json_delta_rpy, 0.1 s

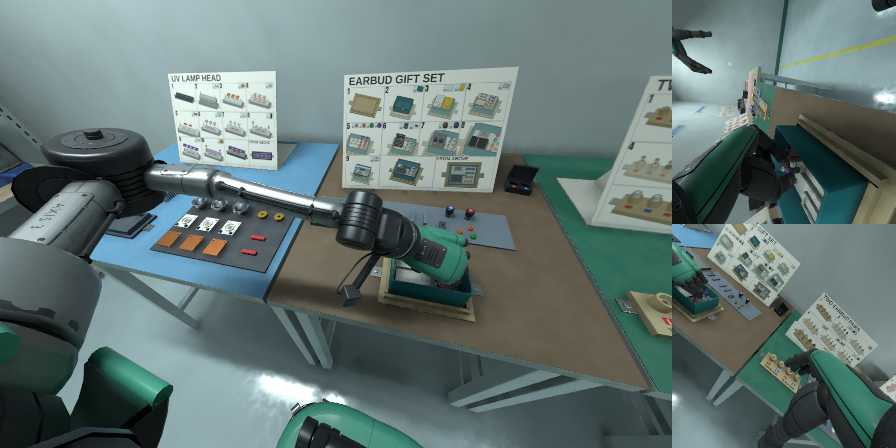R 302 -422 235, 0 0 -100, 98 21 0, 96, tips 15 -12 123, 21 106 124, 4 106 125, -13 107 122, -28 104 102. L 448 -36 53, 59 -15 -79, 23 97 -2, 1, tips 15 -35 124, 16 -58 125, 6 -44 72, -10 -40 64, -21 -39 58. Base. Camera 170 32 425, 62 30 -72, 36 -93 -8

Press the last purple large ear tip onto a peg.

{"left": {"position": {"x": 0.5, "y": -0.3, "z": 4.1}, "rotation": {"roll": 0.0, "pitch": 0.0, "yaw": -0.5}, "grip": 0.00}}
